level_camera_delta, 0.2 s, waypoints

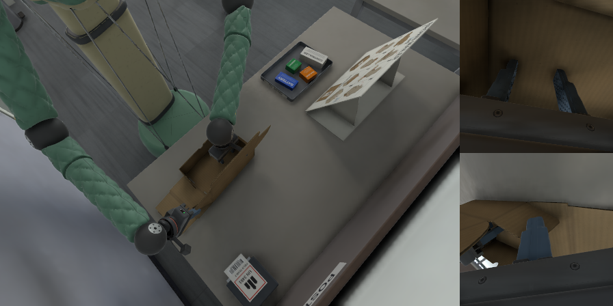R -196 871 133, 43 77 47, -51 64 -58, 0. L -95 914 355, 0 100 0, -67 0 -75, 50. Base. Camera 929, -8 93 37, 100 9 0

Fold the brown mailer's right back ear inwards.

R494514553501498501500 L501509500500499500501 B500500500
